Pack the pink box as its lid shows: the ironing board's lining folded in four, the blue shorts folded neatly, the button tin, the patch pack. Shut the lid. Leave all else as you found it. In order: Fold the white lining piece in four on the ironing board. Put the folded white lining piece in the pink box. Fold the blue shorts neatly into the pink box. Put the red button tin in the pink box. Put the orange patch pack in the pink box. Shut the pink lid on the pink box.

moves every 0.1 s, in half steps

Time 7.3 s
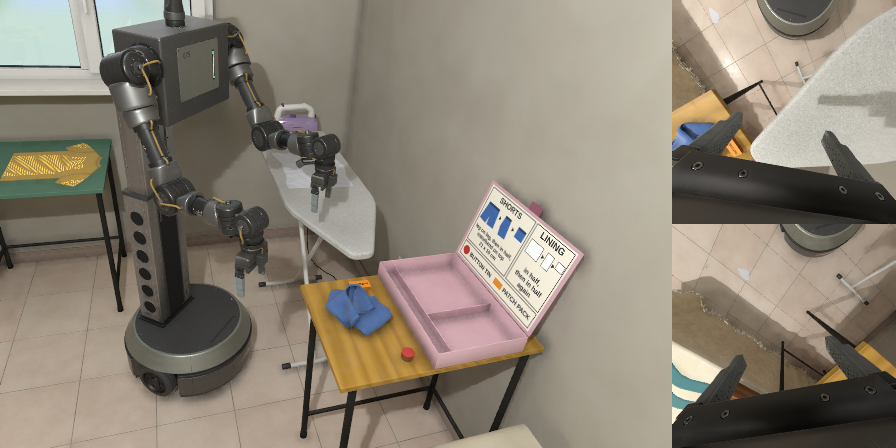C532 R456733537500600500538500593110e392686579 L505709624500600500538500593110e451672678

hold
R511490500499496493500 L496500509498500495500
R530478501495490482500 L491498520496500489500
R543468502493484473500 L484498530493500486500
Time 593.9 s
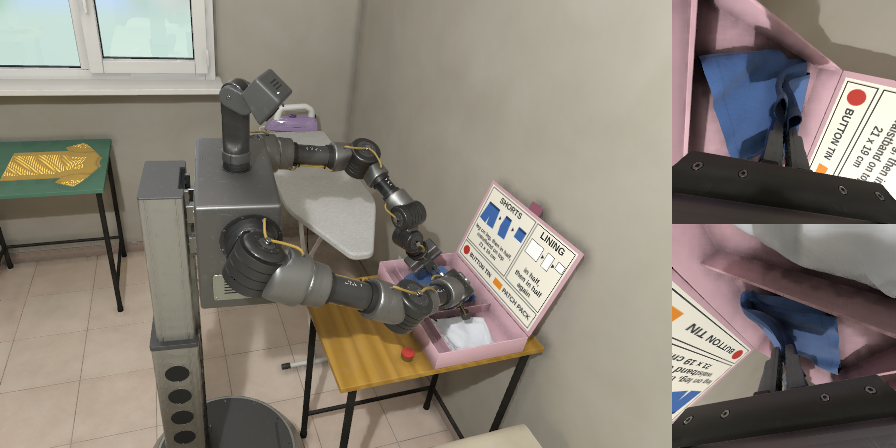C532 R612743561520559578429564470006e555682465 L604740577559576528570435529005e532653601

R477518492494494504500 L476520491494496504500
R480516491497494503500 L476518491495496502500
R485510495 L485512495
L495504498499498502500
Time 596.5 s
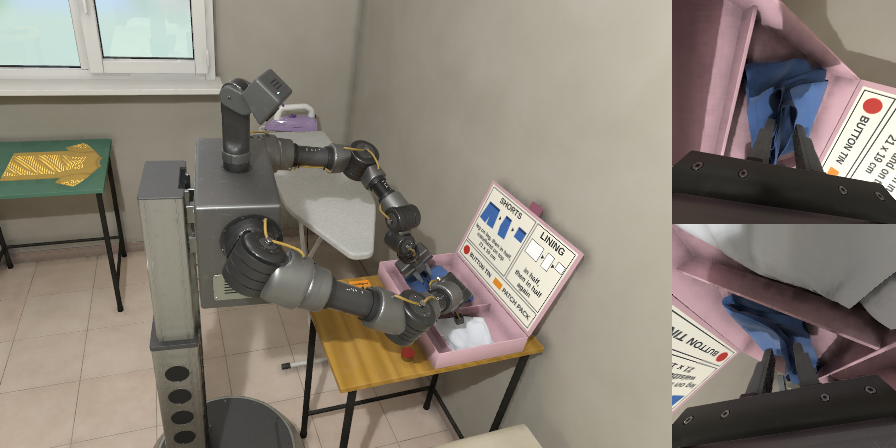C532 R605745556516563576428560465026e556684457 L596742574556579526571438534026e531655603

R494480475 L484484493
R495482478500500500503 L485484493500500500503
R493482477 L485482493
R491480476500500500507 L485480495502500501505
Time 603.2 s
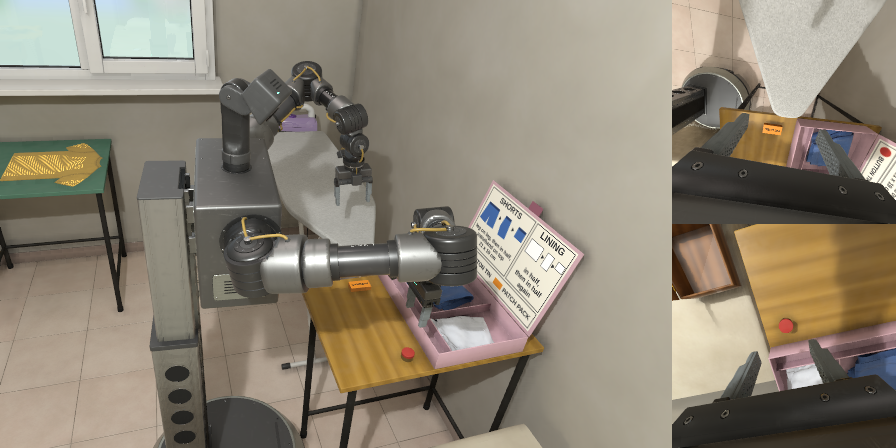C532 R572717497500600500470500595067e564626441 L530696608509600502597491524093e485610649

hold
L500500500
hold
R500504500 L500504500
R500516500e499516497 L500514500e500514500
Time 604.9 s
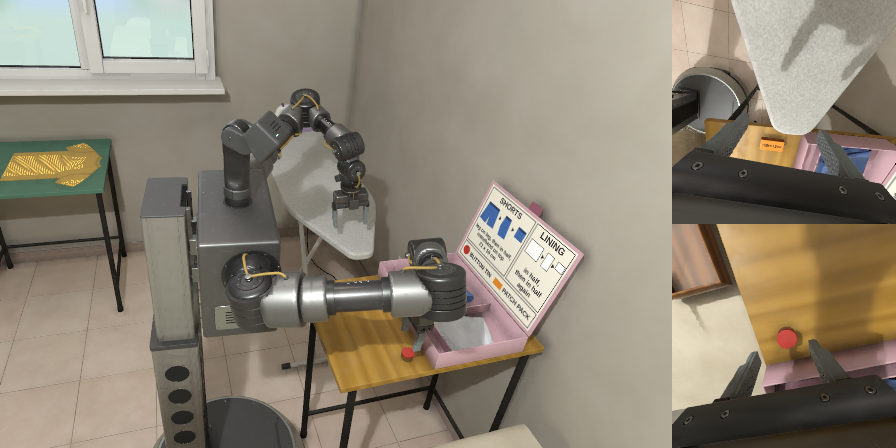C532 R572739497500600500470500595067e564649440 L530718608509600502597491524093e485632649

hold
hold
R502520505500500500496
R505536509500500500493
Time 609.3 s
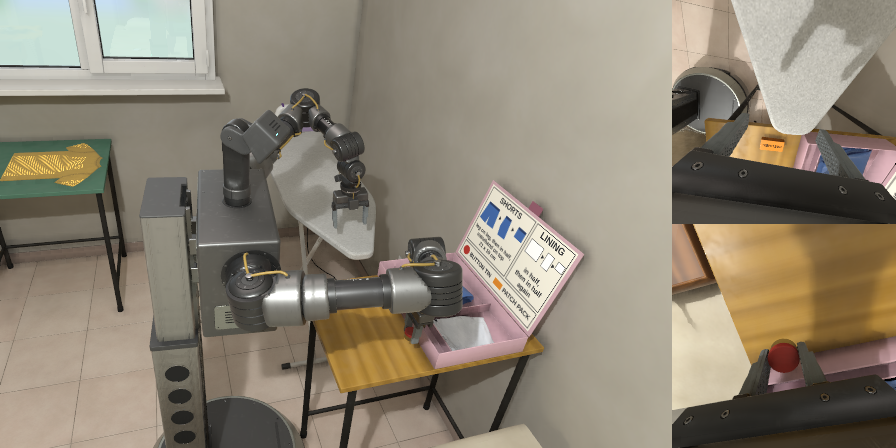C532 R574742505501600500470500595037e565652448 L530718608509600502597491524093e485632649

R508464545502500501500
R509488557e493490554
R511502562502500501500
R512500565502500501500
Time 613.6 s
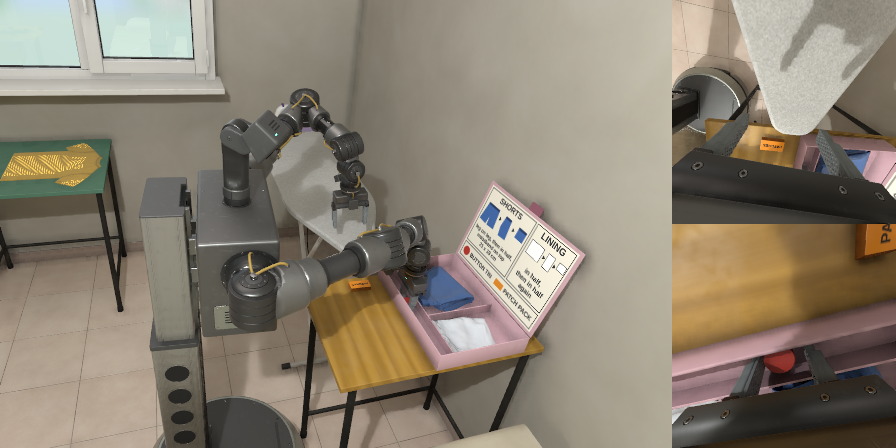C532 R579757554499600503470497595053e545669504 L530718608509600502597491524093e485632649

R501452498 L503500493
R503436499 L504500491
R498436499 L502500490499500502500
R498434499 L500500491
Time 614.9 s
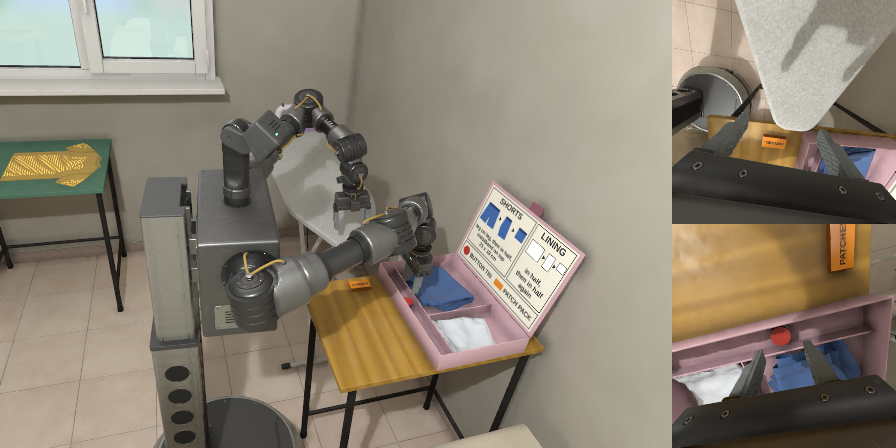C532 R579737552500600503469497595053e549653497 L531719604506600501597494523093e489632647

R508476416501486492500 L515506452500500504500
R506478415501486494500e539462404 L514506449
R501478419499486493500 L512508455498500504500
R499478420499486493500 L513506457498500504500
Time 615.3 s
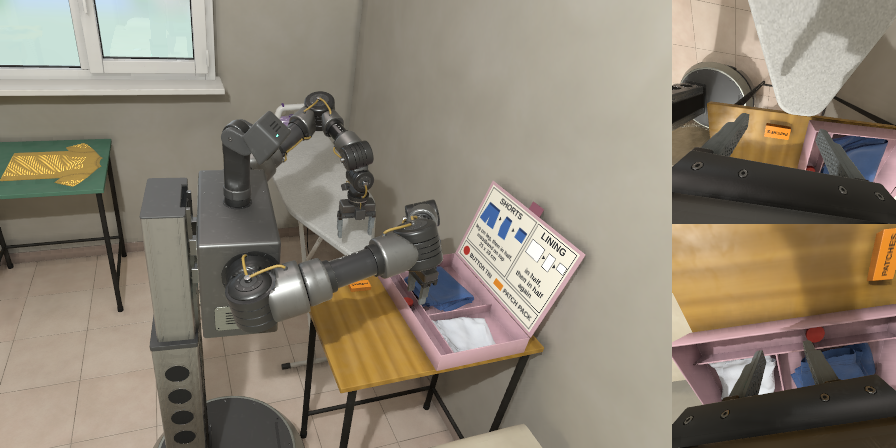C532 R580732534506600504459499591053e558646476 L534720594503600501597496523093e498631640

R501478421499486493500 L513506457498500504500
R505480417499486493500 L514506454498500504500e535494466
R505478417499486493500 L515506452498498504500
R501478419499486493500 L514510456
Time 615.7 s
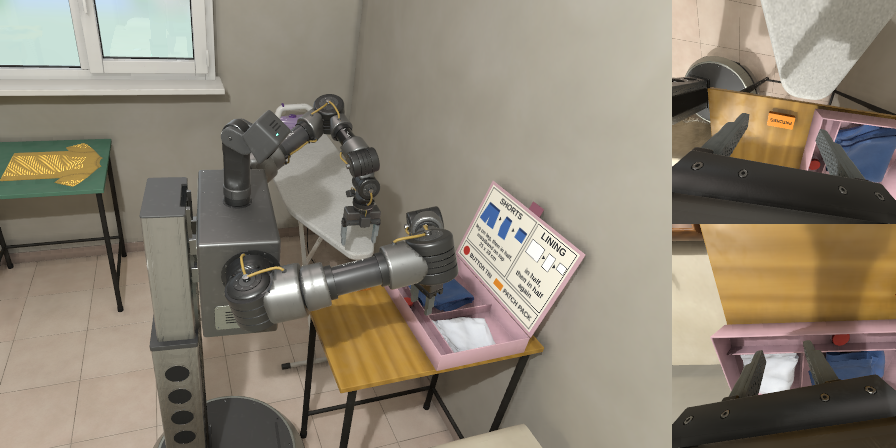C532 R581728517512599504450502586053e561640457 L538722585500600500597499524093e506630632

R500480419500484491500 L509522467499500502500
R499482416500484491500e496476412 L507534475
R498484413499484493500 L507540479
R498482413499484493500 L505540478
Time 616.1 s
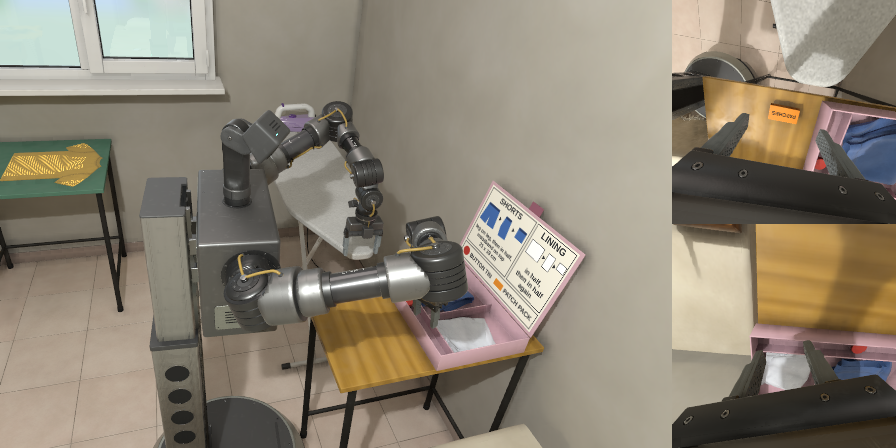C532 R581724499517598506440506580053e561636438 L539728579499600500597501524093e512635627

R496482412497482492500 L505540478
R497482411498482490500 L505540478
R498484413499484493500 L505540478
R497484420499484493500e471490414 L505538480
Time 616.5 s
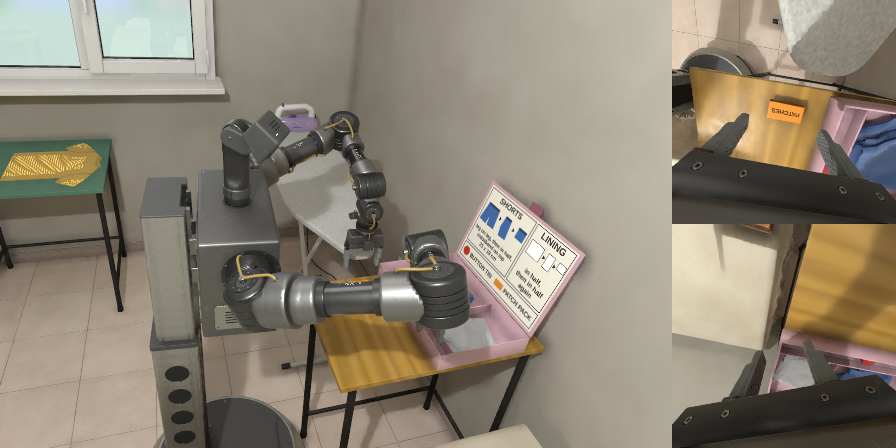C532 R580720480523597508431511571053e556634418 L541737574500600500597500524093e518641624

R498490451 L503524488
R499494482499496497500
hold
hold
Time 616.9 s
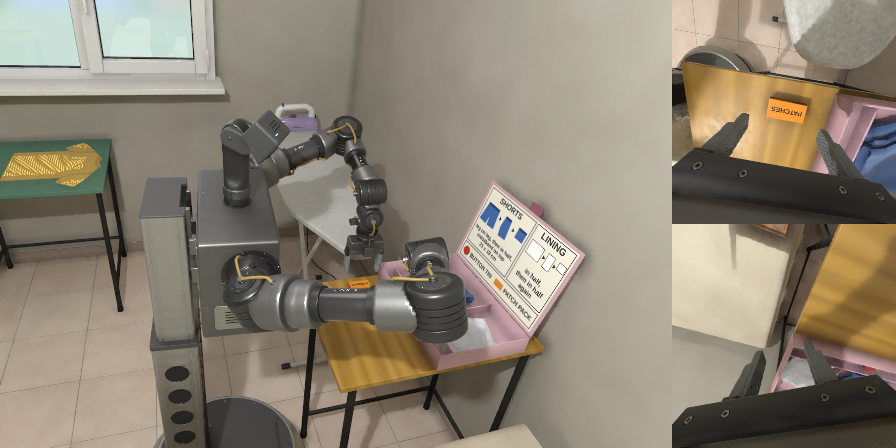C532 R579719474525596508428513568053e553633411 L541740572500600500597500524093e519643622

hold
hold
L501498498
R500500500 L501498498
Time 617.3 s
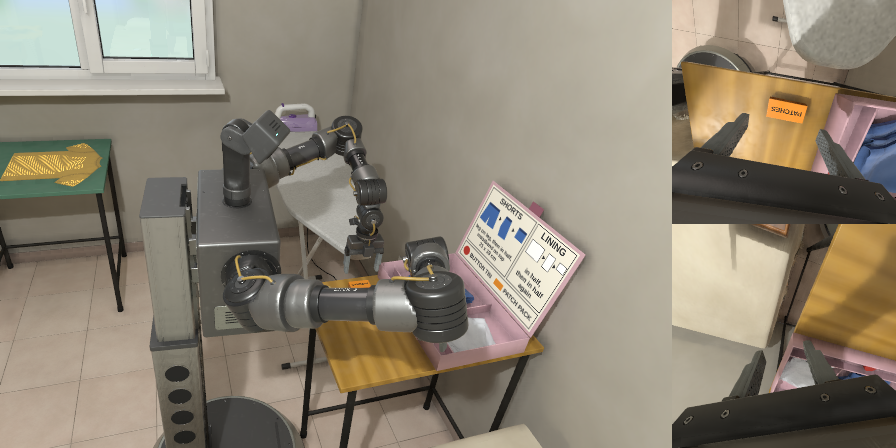C532 R579719474525597508428513568053e554633411 L541740572500600500597500524093e519643622

hold
hold
L500520500
R500500500 L501538503500500500497e508524497
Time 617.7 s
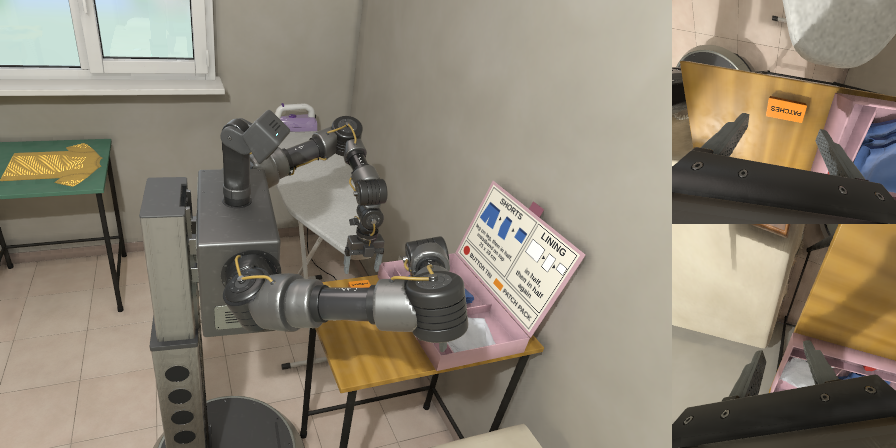C532 R579719474525597508428513568053e554633411 L541741572500600500597500524093e520644622

L503548503500498500500e509532500
L503546503e509528495
L502540501e508528497
L498530499
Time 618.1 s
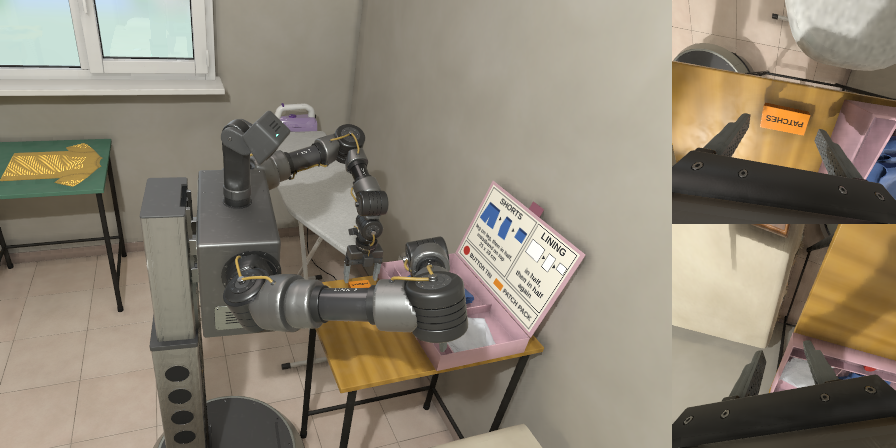C532 R580719474525597508428513568053e553633411 L542751573499600500597501525090e522650621

L498526499
L500528500
L500528500
L500524500
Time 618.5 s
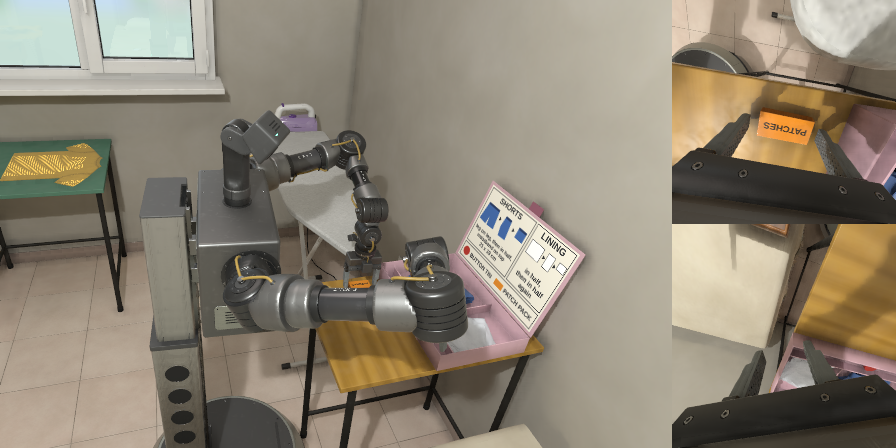C532 R580719474525597508428513568053e554633411 L542756573500600500597500525090e523655621

L500514500
L500504500
hold
hold
L500502500500500500497
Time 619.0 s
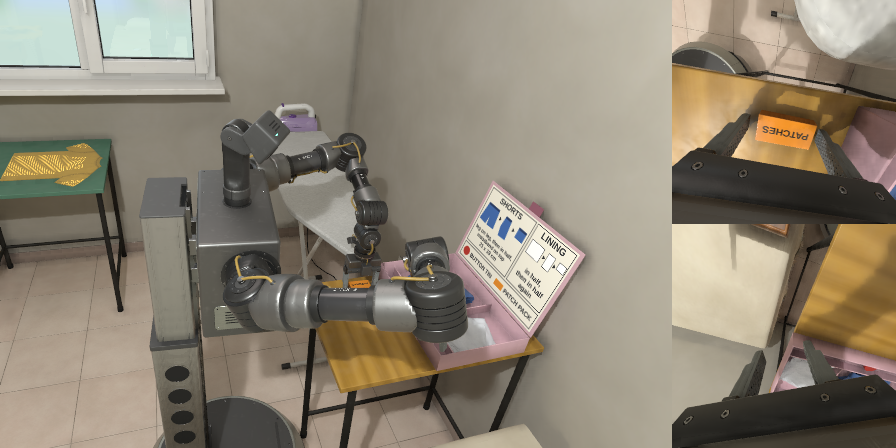C532 R580719474525597508428513568053e554633411 L542758573500600500597500525090e523657621

hold
hold
L500502500500500500497
hold
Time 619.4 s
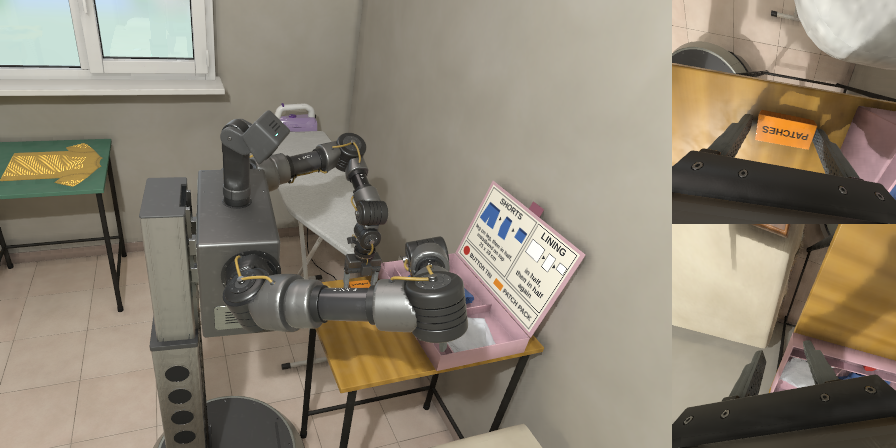C532 R580719474525597508428513568053e554633411 L542758573500600500597500525085e523657621

L500502500500500500497
hold
L500502500500500500497
hold
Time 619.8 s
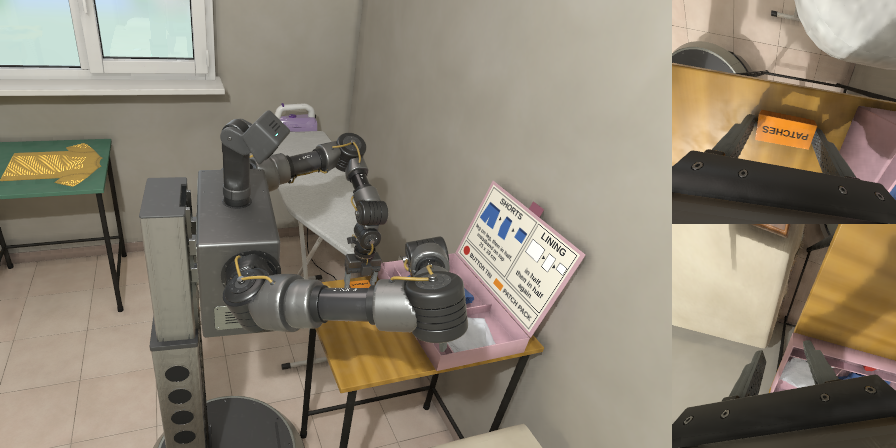C532 R580719474525597508428513568053e554633411 L542758573500600500597500525078e523657621

L500502500500500500497
hold
L500502500500500500497
hold
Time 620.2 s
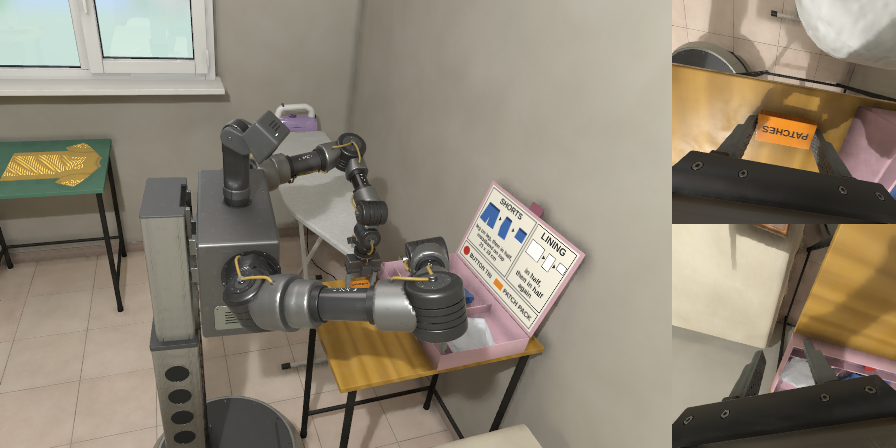C532 R580719474525597508428513568053e554633411 L542758572500600500597500525072e523657621

L500502500500500500497
hold
L500502500500500500497
hold
L500502500500500500497
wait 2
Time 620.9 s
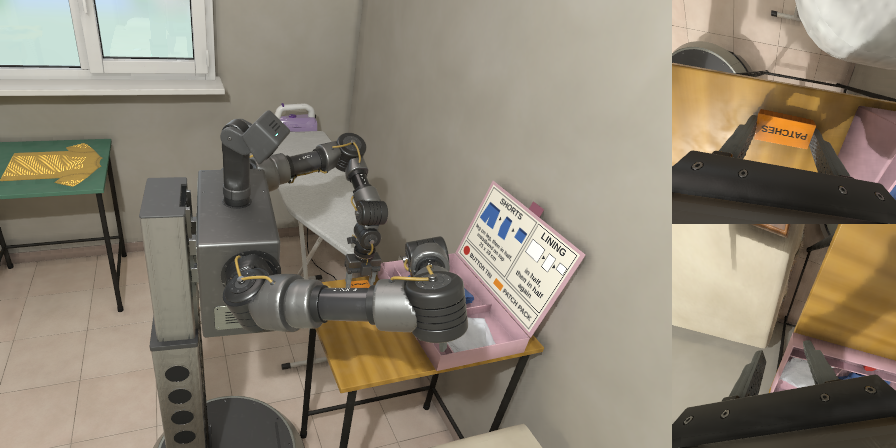C532 R580719474525597508428513568053e554633411 L541758572500600500597500525069e523657621

L500482500500500500497
L500462500
L500450500
L501454498500498500500
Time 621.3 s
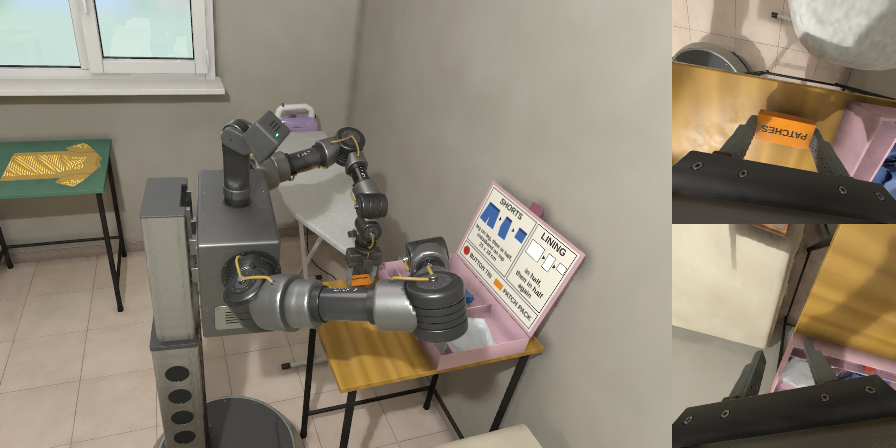C532 R580719474525597508428513568053e554633411 L542751573500600500597500525069e522652622

L511456490500486500500e500466491
L521462479499474502500e507472479
L526464472499468502500e511476472
L526466472500468500500
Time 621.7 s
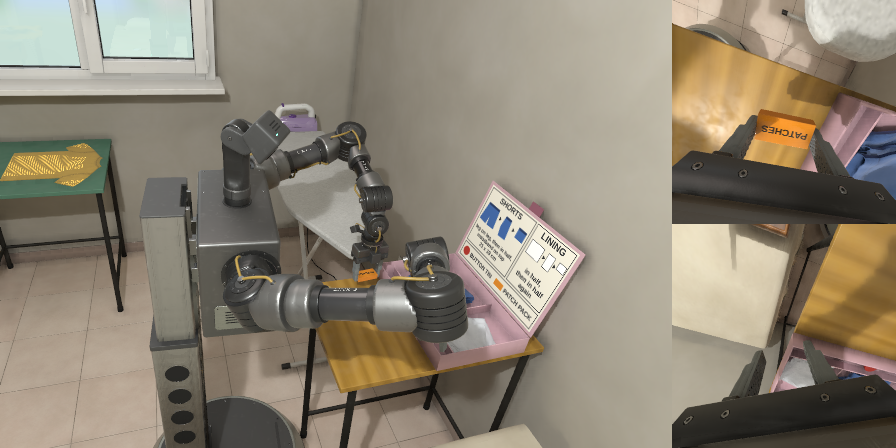C532 R580719474525597508428513568053e554633411 L546743568500600500591500542069e523646618

L525464474500468500500
L525468474500466500500
L529480469500466500500
L535494467500466500500
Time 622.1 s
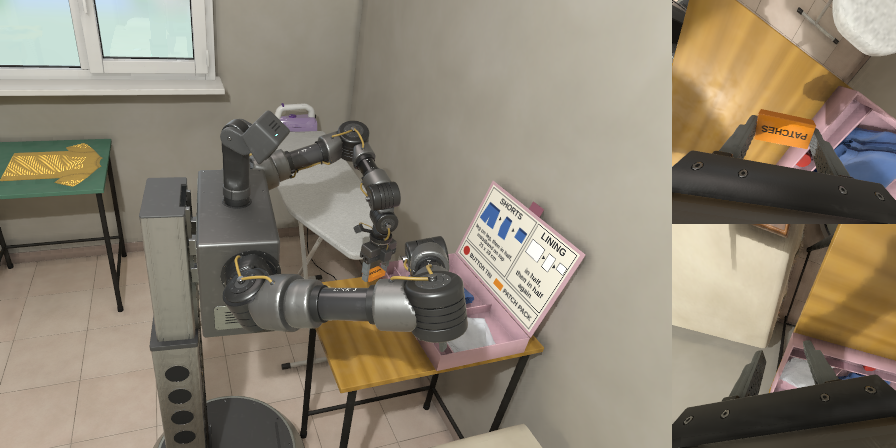C532 R579719474525597508428513568053e554633411 L552737562500600500577500563069e525643612

L536502464500466500500
L536502464500466500500
L536500464500466500500
L535500466500466500500
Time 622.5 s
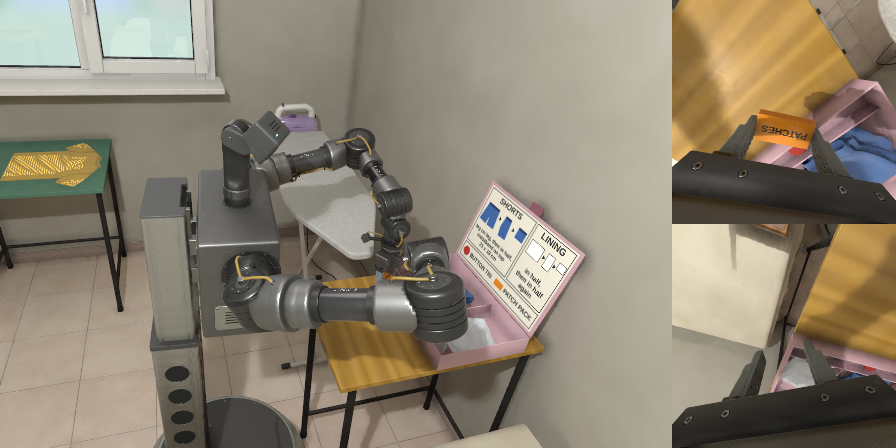C532 R580719474525597508428513568053e554633411 L559737554499600500559501581069e529646604

L536502464501466498500
L538502465501466498500e516506455
L537502466500466500500e514504454
L535500466500468500500
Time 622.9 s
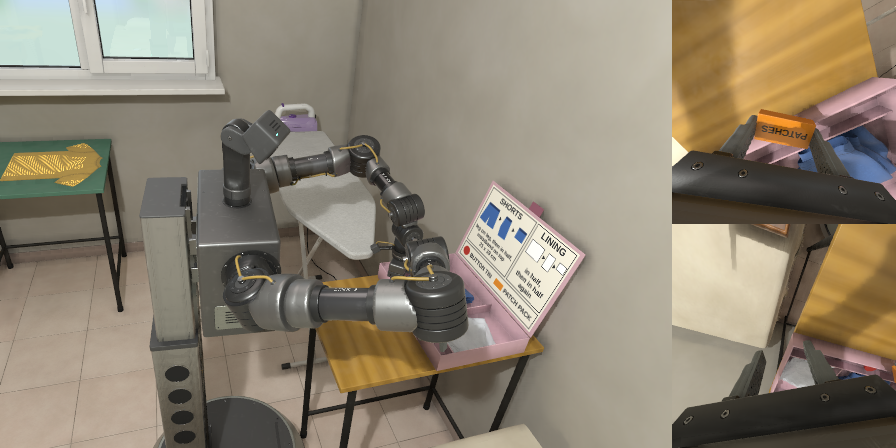C532 R580719474525597508428513568053e554633411 L567738547499600500537500593069e533647594

L535500466501468498500
L535500466501466498500
L535502466500466500500
L535502466500466500500
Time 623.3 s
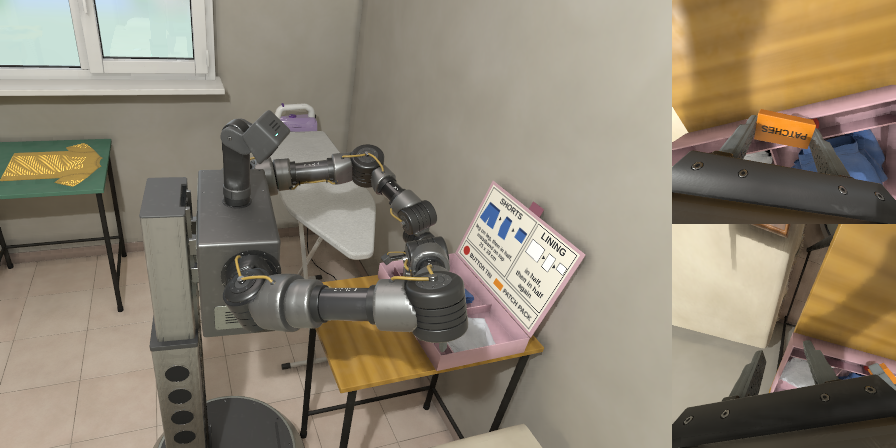C532 R580719474525597508428513568053e554633411 L575738539499600500513500599069e535650583

L535500466500466500500
L536500464499466497500
L538500465501466498500
L538502465500466500500
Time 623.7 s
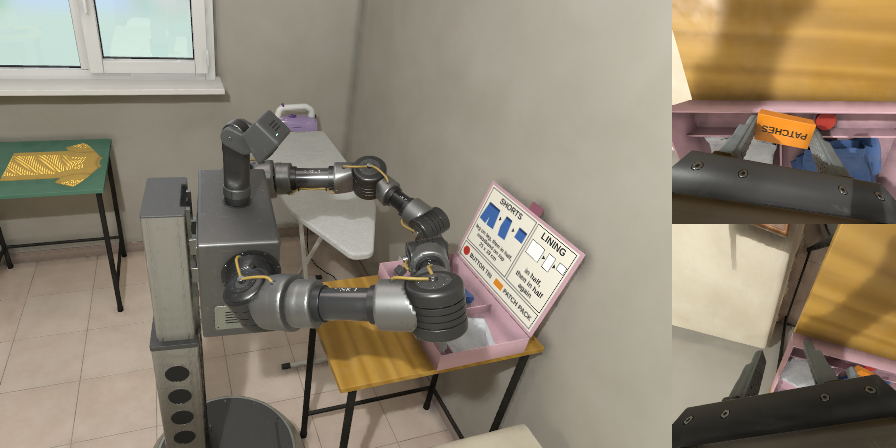C532 R580719474525597508428513568053e554633411 L583738532500600500487500599069e537653570

L536502464500466500500
L534502465501468498500
L524504471501480498500
L513508475
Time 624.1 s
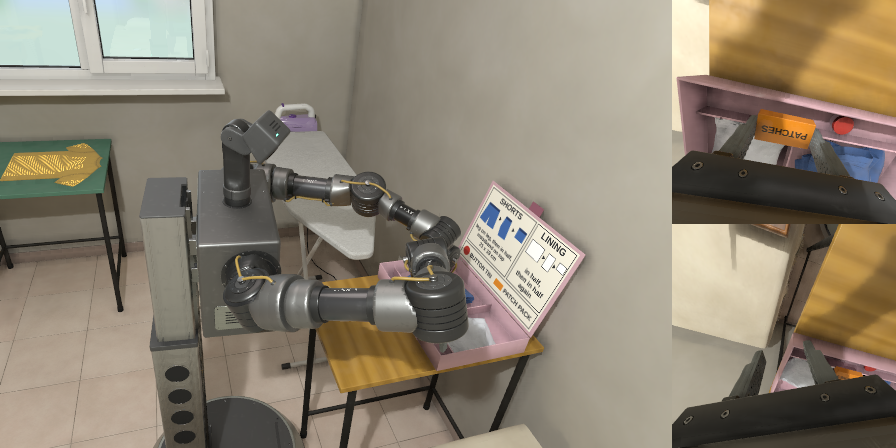C532 R580719474525597508428513568053e554633411 L589739525500600500469500595069e535658554

L510510478e493504462
L509508480e496498470
hold
L502500496
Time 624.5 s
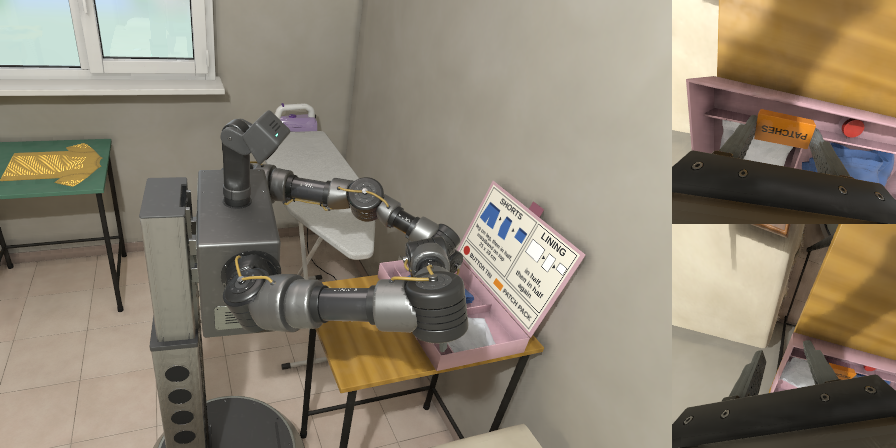C532 R580719474525597508428513568053e554633411 L590740522500600500469500595069e534659547

hold
hold
hold
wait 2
L499500502
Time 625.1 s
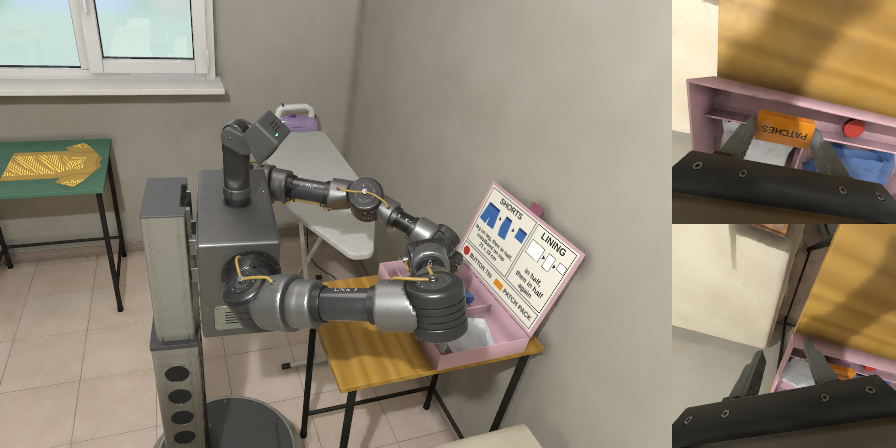C532 R580719474525597508428513568053e554633411 L590740521500600500469500595069e534659547

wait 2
L500500500
hold
L500510500
L500526500
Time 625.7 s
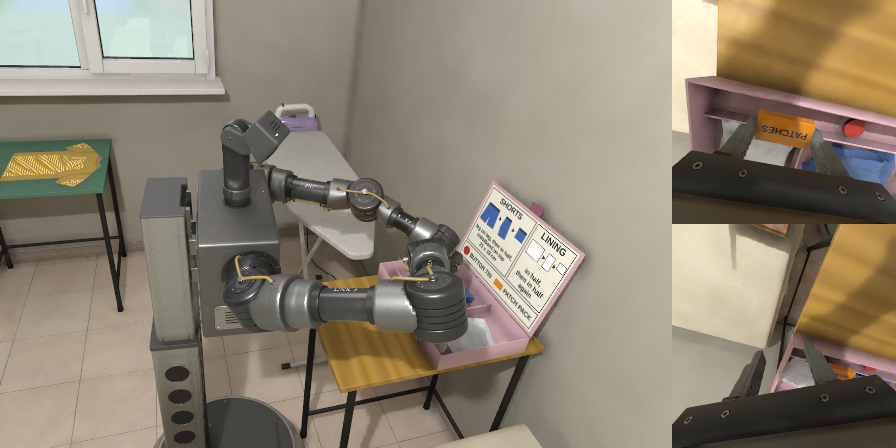C532 R580719474525597508428513568053e554633411 L590741522500600500469500595069e534659547

L498540499
L497542501e502522505
L499538502e504512506
L502528501e500504504
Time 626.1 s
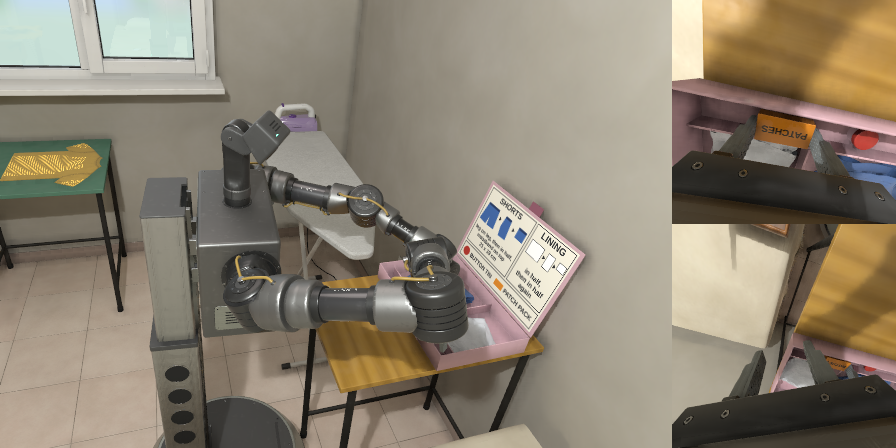C532 R580719474525597508428513568053e554633411 L590750522500600500469500595069e534664547

L501522498e501498503
L500518500e502492505
L499518502
L497520503
